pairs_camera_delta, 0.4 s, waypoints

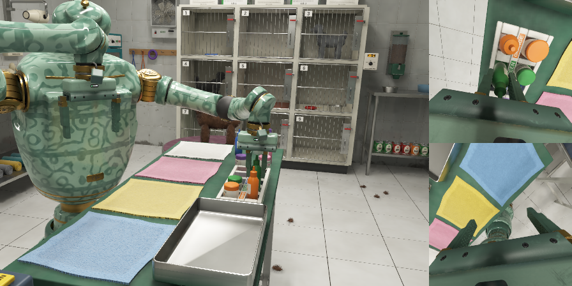R -291 -31 899, -3 97 24, -75 14 -65, 110. L 123 89 1118, -3 97 22, -97 -8 21, 31. Base. Camera 430, 3 -97 -24

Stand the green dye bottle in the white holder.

R: position x=+0 y=+0 z=+0 | L: position x=+0 y=+11 z=+3 grip=-3 | base forward=+0 left=+0 turn_left=+0.0
